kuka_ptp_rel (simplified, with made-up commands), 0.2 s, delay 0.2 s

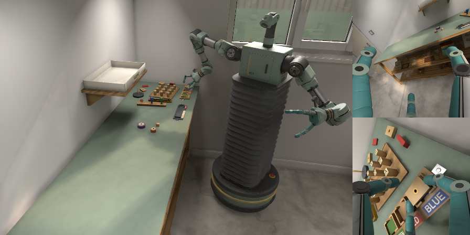R joints 17 104 -127 125 -17 -88 26, 15 -646 41, 37 -63 -68, -35 58 -73, 56, tips 0 -34 140, 33 16 141, -33 15 140. L joints -12 42 39 118 -93 78 -155, 408 358 240, 68 -71 -18, -71 -70 4, 142, tips 0 82 147, 71 -41 147, -71 -41 147. Torso joints 376. Base. Camera 1680 635 875, -67 -56 -48, -65 76 2

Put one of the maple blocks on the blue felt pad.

R: PTP_REL {A1 -0.32, A2 0.88, A3 0.49, A4 0.55, A5 -0.44, A6 0.56, A7 -0.38}
R: GRIP(68.3)
R: SET_thumb({thumb_x 0.0, thumb_y -1.8, thumb_z 0.7})
R: SET_index({index_x 3.6, index_y 2.5, index_z 1.8})
R: SET_middle({middle_x -3.6, middle_y 2.5, middle_z 1.8})
